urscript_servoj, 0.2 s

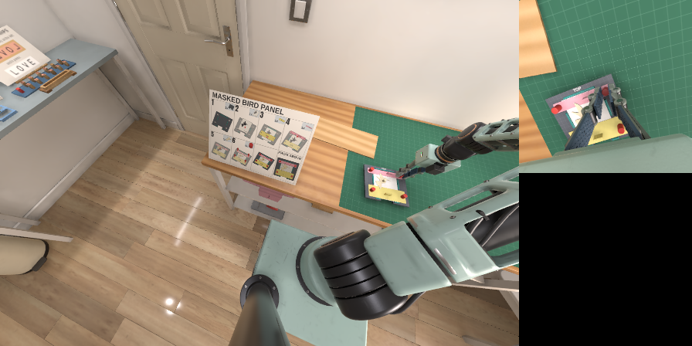R joints 49 49 20 93 -18 34 -21, 510 -301 866, 14 1 -99, -1 -100 -1, 15. Torso joints 398. Base. Head 20 62. Camera -19 157 1515, 44 16 -88, 34 -94 0
servoj([0.8507, 0.8560, 0.3499, 1.6315, -0.3154, 0.6000, -0.3651])
rq_move(227)
set_torso([0.398])
set_base([0.000, 0.000, 0.0000])
set_head([0.3487, 1.0816])

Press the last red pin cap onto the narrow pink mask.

servoj([0.8511, 0.8549, 0.3506, 1.6311, -0.3148, 0.6018, -0.3654])
rq_move(209)
